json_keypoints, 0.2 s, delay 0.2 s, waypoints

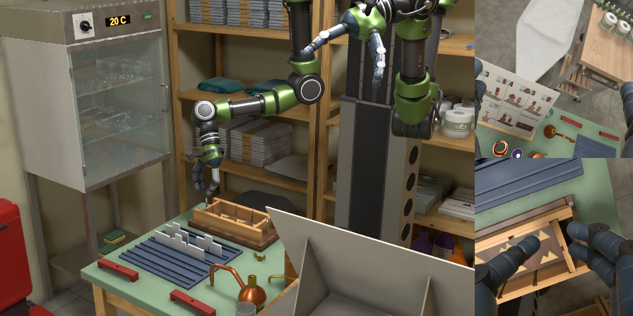R 376 -330 917, 17 -12 -98, -17 -98 9, 26, tips 0 -22 145, 12 21 146, -12 21 147. L 548 253 1410, 80 10 -59, 31 -91 28, 126, tips 0 75 145, 12 -74 147, -12 -74 147. Base. Camera 1467 817 1626, -69 -63 -36, -67 74 -2
{"right": {"points": [356.0, -316.1, 1034.1, 380.0, -307.6, 914.6, 372.1, -352.5, 918.6], "thumb": [0.0, -21.9, 145.2], "index": [11.5, 20.8, 146.1], "middle": [-11.5, 21.1, 146.8]}, "left": {"points": [451.8, 241.1, 1480.8, 570.8, 186.3, 1430.1, 525.3, 319.1, 1389.9], "thumb": [0.0, 75.2, 145.4], "index": [11.5, -74.0, 146.5], "middle": [-11.5, -74.1, 146.5]}, "base": [0.0, 0.0, 0.000]}

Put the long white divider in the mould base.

{"right": {"points": [424.0, -290.1, 1017.2, 486.4, -284.9, 912.3, 452.8, -313.5, 900.8], "thumb": [0.0, -22.0, 145.2], "index": [11.5, 21.0, 146.0], "middle": [-11.5, 21.2, 146.8]}, "left": {"points": [451.9, 241.8, 1481.9, 569.7, 185.8, 1430.0, 524.6, 318.7, 1389.6], "index": [11.5, -74.1, 146.5]}, "base": [-0.6, 0.0, 0.000]}
